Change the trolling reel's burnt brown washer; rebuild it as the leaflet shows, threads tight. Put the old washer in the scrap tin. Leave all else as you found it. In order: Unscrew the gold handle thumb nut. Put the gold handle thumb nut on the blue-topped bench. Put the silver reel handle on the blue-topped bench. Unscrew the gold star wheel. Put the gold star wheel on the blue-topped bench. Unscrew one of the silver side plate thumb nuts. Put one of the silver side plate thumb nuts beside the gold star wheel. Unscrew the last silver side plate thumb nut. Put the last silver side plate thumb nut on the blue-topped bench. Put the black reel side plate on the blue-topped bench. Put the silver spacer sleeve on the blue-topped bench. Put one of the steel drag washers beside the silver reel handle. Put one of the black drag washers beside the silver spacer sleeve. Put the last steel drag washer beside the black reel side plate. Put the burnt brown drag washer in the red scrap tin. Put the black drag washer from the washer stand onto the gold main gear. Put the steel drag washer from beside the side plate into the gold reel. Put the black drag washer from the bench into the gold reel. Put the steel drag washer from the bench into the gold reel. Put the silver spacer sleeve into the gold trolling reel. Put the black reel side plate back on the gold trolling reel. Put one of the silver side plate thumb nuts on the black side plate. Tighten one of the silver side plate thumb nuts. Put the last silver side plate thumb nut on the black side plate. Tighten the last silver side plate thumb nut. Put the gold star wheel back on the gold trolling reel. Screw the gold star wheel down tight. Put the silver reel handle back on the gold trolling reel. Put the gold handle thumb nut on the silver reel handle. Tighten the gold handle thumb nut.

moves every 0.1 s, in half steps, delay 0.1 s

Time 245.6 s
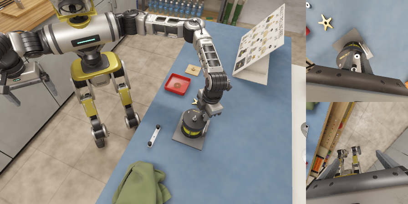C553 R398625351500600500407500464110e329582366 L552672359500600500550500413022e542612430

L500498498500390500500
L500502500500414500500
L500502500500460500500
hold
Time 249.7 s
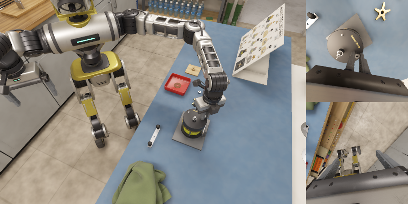C553 R398625351500600500407500464110e329581366 L552672358500600500594500533013e542614430

L500500500500500500509
hold
hold
L500500500500474502500
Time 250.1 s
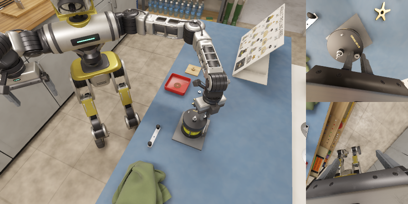C553 R398625351500600500407500464110e329581366 L552672358500600500595500533022e542614430

L500500500500428500500
L502500500500398500500
L500500502500390500500e500494500
L502500502500388500500
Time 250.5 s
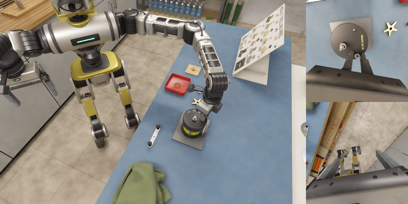C553 R398625351500600500407500464110e329581366 L552672359500600500562500579022e542615430

L500500500500388500500
L500500502500390500500
L500500502500390500500
L500500502500388500500e500494500
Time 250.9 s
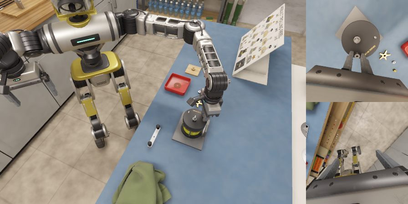C553 R398625351500600500407500464110e329581366 L552672359500600500481500598022e542615430

L500500500500388500500
L500498500500388500500
L498500502500388500500
L498500502500388500500e500494498
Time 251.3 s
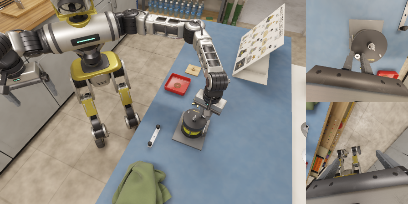C553 R398625351500600500407500464110e329581366 L552672359500600500413500550022e543614431

L500500500500390502500
L500500498500390500500
L498502500500388500500
L498500500500388500500e500498502
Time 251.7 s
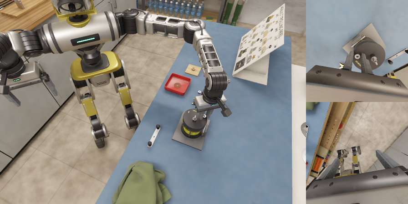C553 R398625351500600500407500464110e329581366 L552672359500600500405500467022e543614431

L500500500500388500500
L500500498500388500500
L500500500500388500500e500498502
L500500500500390500500
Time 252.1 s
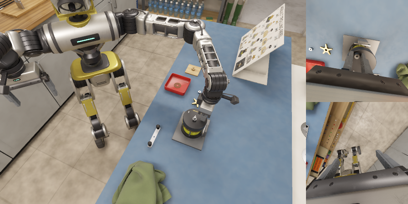C553 R398625351500600500407500464110e329581366 L552672359500600500463500407022e542614430

L500500500500390500500e498492500
L500500500500414500500
L498498498500458500500
hold
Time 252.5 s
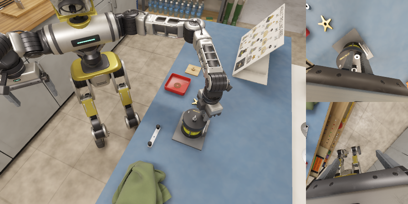C553 R398625351500600500407500464110e329582366 L552672359500600500532500405022e542613430

hold
hold
L500500500498502500487
hold
L502500500500500500500
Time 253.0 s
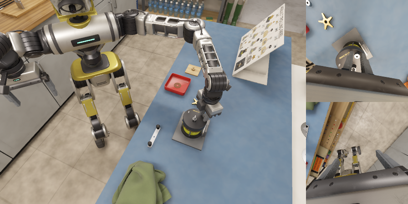C553 R398625351500600500407500464110e329582366 L551672359500600500533500405014e542613430

hold
L502500500500524500496
L502500500500570500504
L502500502500602500500
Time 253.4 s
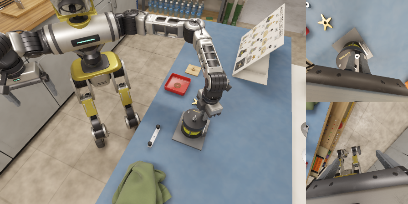C553 R398625351500600500407500464110e329582366 L551672359500600500526500403013e542613430

L502500502500612500500e502500502
L502500502500612500500
L502500500500612500500
L502500500500612500500
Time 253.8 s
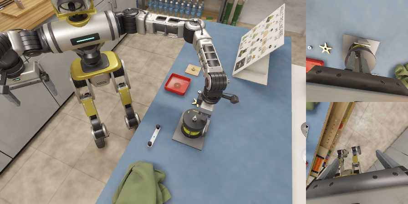C553 R398625351500600500407500464110e328581366 L551672359500600500447500415013e543614431

Re500500502 L502500500500610500500e500496500
L502500500500610500500
L502500500500612500500
L502500500500612500500
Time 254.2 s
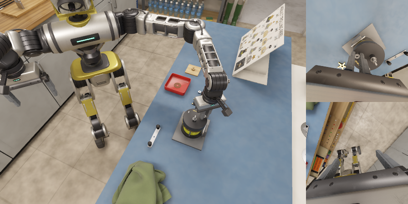C553 R398625351500600500407500464110e328581366 L552672359500600500401500484013e543614431

L502500498500612500500e498498500
L502500498500612500500
L502500498500612500500
L502500498498612500500
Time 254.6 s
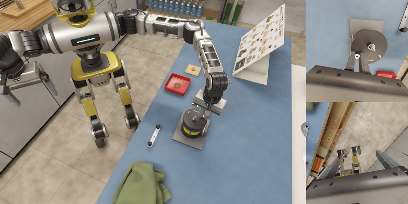C553 R398625351500600500407500464110e329581366 L552672359500600500424500564013e542614430

L500500498498612500500e500496500
L500500498500610500500
L500500498500610500500
L500500498500612500500
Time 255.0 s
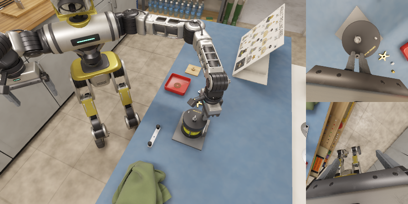C553 R398625351500600500407500464110e329581366 L552672359500600500498500600013e542614430

L500500498500612500500e498496500
L500500500500612500500
L500500500498612500500
L500500500498586500500
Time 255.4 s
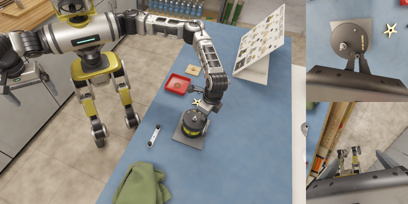C553 R398625351500600500407500464110e329582366 L552672359500600500575500567013e542614430

L500500500500540500500
L500500500500510500500
hold
hold
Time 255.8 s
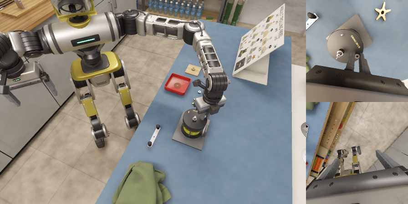C553 R398625351500600500407500464110e329582366 L552672358500600500595500533013e542615430

L500500500500500500510
L500500500500500500509
hold
hold
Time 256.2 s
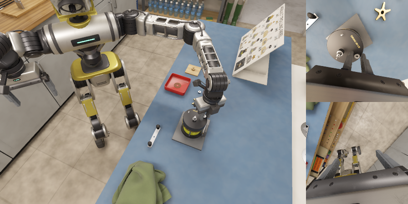C553 R398625351500600500407500464110e329582366 L552672359500600500595500533022e542615430

L500500500500474500500
L500500500500428500500e500494500
L502500502500398500500
L502500502500390500500
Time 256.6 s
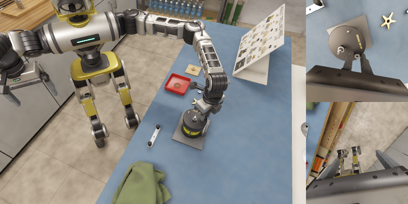C553 R398625351500600500407500464110e329581366 L552672358500600500577500564022e542615430

L500502502500388500500
Re500502500 L500500500500388500500e500494500
L500498500500390500500
L500498500500390500500
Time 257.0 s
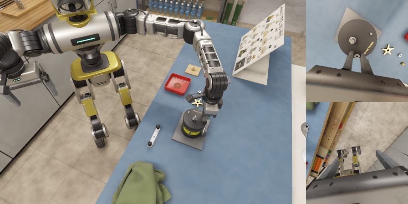C553 R398625351500600500407500464110e329581366 L552672359500600500502500600022e543614430

L500500502500388500500
L500500502500388500500e500496500
L500500502500388502500
L498500500500388500500
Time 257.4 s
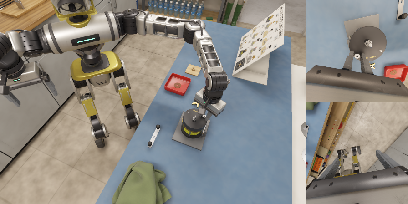C553 R398625351500600500407500464110e329581366 L552672359500600500426500567022e543614431

L500502500502388500500
L498500500500390500500e500496500
L498500500500390500500
L498500500500388500500
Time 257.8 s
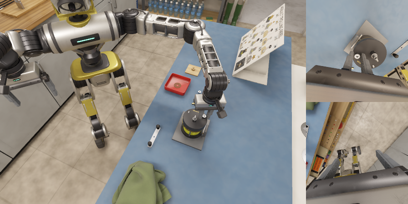C553 R398625351500600500407500464110e329581366 L552672359500600500401500488022e543614431

Re500502502 L500502500500388500500e500496500
L500500500500388500500
L498498500500388500500
L498500498500388500500
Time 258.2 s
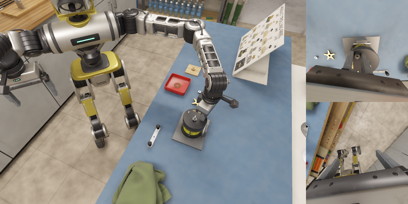C553 R398625351500600500407500464110e329581366 L552672359500600500444500417022e542614430

L500500498500390500500e498492500
L500500500500390500500
L500498500498414500500
L500500500500458500500
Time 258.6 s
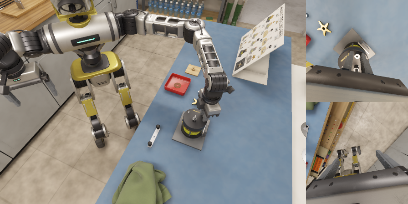C553 R398625351500600500407500464110e329581367 L551672359500600500523500403022e542613430

hold
hold
hold
L500500500500502500478
hold
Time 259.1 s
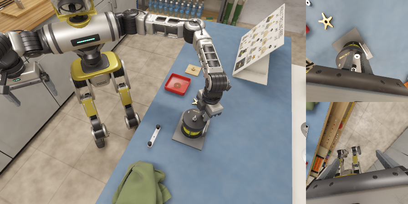C553 R398625351500600500407500464110e329581367 L551672359500600500533500406022e542613430

L500500500500500500500
hold
L500500500500522500500
L500500500500564500500
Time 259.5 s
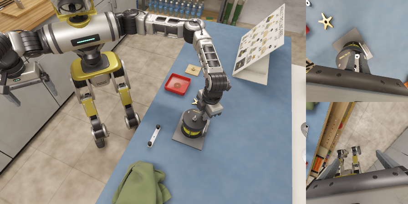C553 R398625351500600500407500464110e329581367 L552672359500600500531500405013e542613430

L500500500500592500500
L500500502500600500500e502500504
Re500500498 L502500502500600500500
L502500500500600500500e500498504
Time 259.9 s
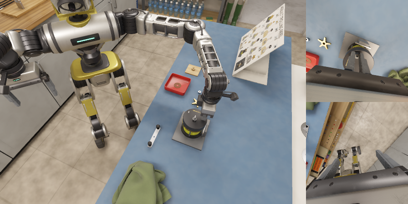C553 R398625350500600500407500464110e329581366 L552672359500600500463500407013e542614430

L502500500500600500500
L502500500500602500500
L502500500500602500500
L502500500500600500500e500498502
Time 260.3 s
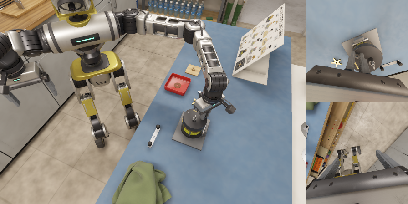C553 R398625351500600500407500464110e329581366 L552672359500600500409500460013e543614431

L502500500500600500500
L502500500500600500500
L502500500500600500500
Re500500502 L502500500500602500500e500496500
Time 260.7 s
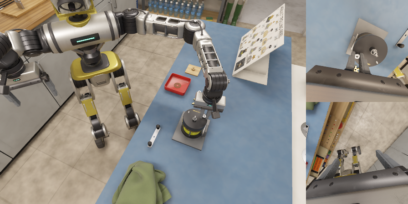C553 R398625351500600500407500464110e328581366 L552672359500600500406500535013e543614431

L502500500500602500500
L502500498500600500500
L502500498500600500500
L502500498500600500500e498496498
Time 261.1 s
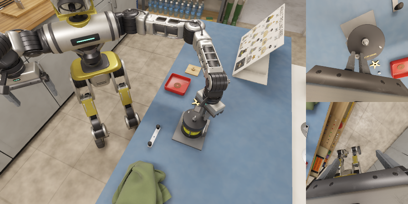C553 R398625351500600500407500464110e329581366 L552672359500600500457500590013e543615431

L502500498500602500500
L500500498500602500500
L500500498500602500500
L500500498500602500500
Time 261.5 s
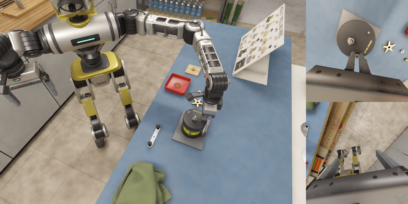C553 R398625351500600500407500464110e329581367 L552672359500600500532500595013e542615430

L500500500500602500500e500498502
L498500500500604500500
L500500500500580500500
L500500500500538500500
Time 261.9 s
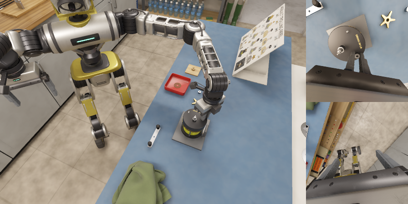C553 R398625351500600500407500464110e329581366 L552672358500600500591500542013e542615430

hold
hold
L500500502500500500514
hold
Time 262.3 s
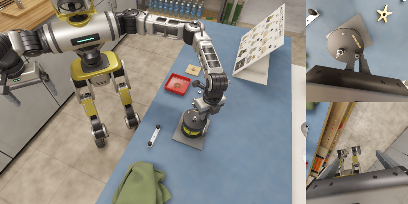C553 R398625351500600500407500464110e329581366 L552672358500600500592500539013e542615430

hold
hold
L500496498
L500478498
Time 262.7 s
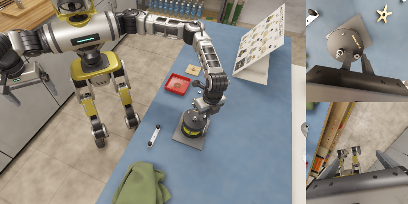C553 R398625351500600500407500464110e329581366 L552672359500600500592500539027e542615430

L500456500
L500440502500496500500e498470502
L501438508500488500500
L505452539500464500500
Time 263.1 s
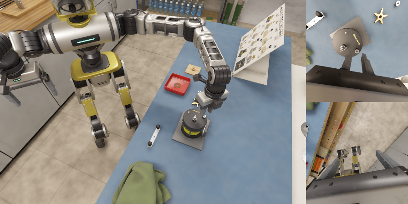C553 R398625351500600500407500464110e329581367 L552662359500600500591500541027e542611430

L511472573500438500500
L516490594500428500500
L515498602500428500500
L517500606502428502500
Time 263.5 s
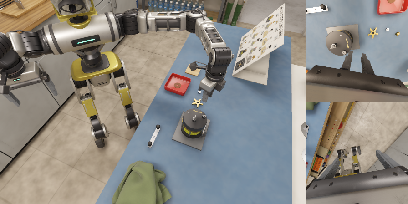C553 R398625351500600500407500464110e329582367 L555656375501600500564500577027e546610444

L516502608500428502500e503506605
L515506606500428500500
L515512600502426500500
L514526588502424502500
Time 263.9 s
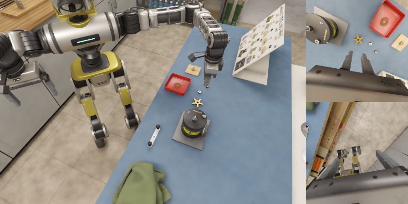C553 R398625351500600500407500464110e329581366 L558657399501600499513501599027e547612467

L511540573502424502500
L509558555502424500500
L507574539500424500500
L504588522500424500500
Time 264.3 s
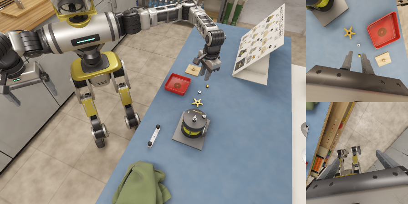C553 R398625351500600500407500464110e329581366 L560668413500600500456500590027e543617482

L501594510500430500500
L500578504500446500500
L500552502500462500500
L500526500500480500500
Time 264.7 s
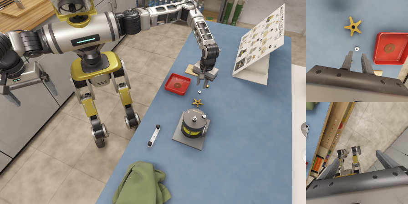C553 R398625351500600500407500464110e329581367 L561686416500600500420500560027e542618485

hold
hold
hold
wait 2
L500518500
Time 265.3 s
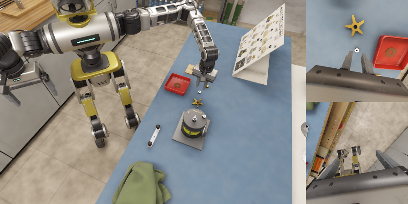C553 R398625351500600500407500464110e329581367 L561688416500600500417500555027e543618484

L500536498
L500542498
L500538500
L500526500
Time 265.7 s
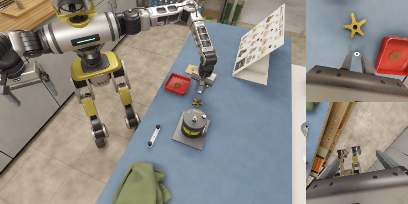C553 R398625351500600500407500464110e329581367 L561695416500600500417500555027e543618482

L500516500
hold
L500502500
hold
